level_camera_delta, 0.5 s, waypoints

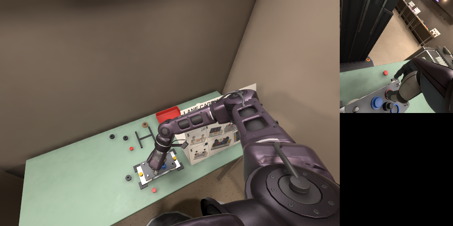R -44 656 219, 1 100 1, -50 1 -86, 20, tips 12 17 104, 13 62 106, 5 36 61, -9 34 54, -19 33 48. Base. Camera 760, 0 78 62, 100 0 0

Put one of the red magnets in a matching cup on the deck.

R472548435500528501501t500499500i500501500m500500502r500500500l501500501 B500500500
